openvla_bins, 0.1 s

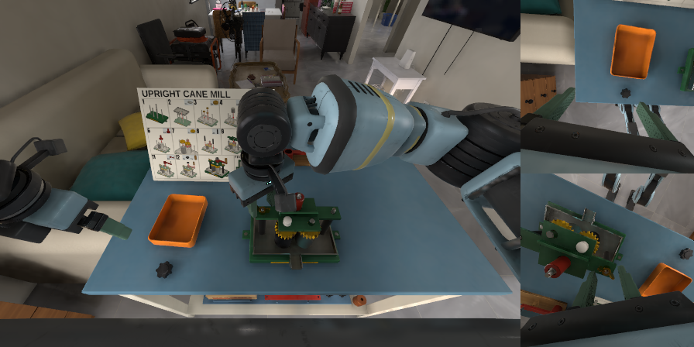R 4 70 405, 0 66 75, -82 43 -38, 38. L -311 101 349, 2 54 84, 98 14 -11, 110. Base. Head 0 48. Camera 511, 0 -67 -74

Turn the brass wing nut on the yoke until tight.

128 131 131 128 118 115 88 128 128 128 128 128 128 255 128 128 128 128 128
